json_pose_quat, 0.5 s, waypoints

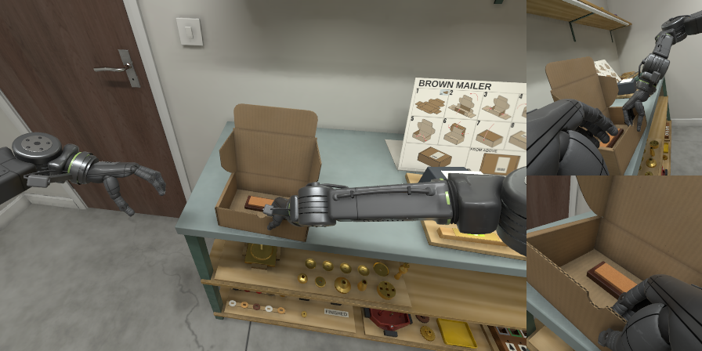R 506 41 45, -14 35 -92, 99 14 -9, 0, tips 15 36 104, 19 46 104, 5 44 105, -11 41 102, -23 44 92. L 443 302 171, -26 -56 -79, -58 74 -33, 61, tips 12 -3 105, 18 -76 105, 3 -76 105, -10 -77 102, -23 -78 91. Base. Head 7 42. Camera 137 13 552, 74 10 -67, 13 -99 0
{"right": {"position": [0.506, 0.041, 0.045], "rotation": [0.173, -0.649, -0.736, -0.089], "gripper": 0.000, "thumb": [0.015, 0.036, 0.104], "index": [0.019, 0.046, 0.104], "middle": [0.005, 0.044, 0.105], "ring": [-0.011, 0.041, 0.102], "little": [-0.023, 0.044, 0.092]}, "left": {"position": [0.443, 0.302, 0.171], "rotation": [0.213, 0.263, -0.909, 0.245], "gripper": 0.061, "thumb": [0.012, -0.003, 0.105], "index": [0.018, -0.076, 0.105], "middle": [0.003, -0.076, 0.105], "ring": [-0.010, -0.077, 0.102], "little": [-0.023, -0.078, 0.091]}, "base": [0.000, 0.000, 0.000], "head": [0.129, 0.733]}

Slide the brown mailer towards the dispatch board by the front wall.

{"right": {"position": [0.516, 0.012, 0.043], "rotation": [0.176, -0.626, -0.755, -0.083], "gripper": 0.001, "thumb": [0.016, 0.065, 0.086], "index": [0.017, 0.034, 0.098], "middle": [0.004, 0.032, 0.099], "ring": [-0.010, 0.037, 0.100]}, "left": {"position": [0.442, 0.302, 0.172], "rotation": [0.212, 0.263, -0.909, 0.242], "thumb": [0.012, -0.002, 0.105], "middle": [0.004, -0.076, 0.105]}}
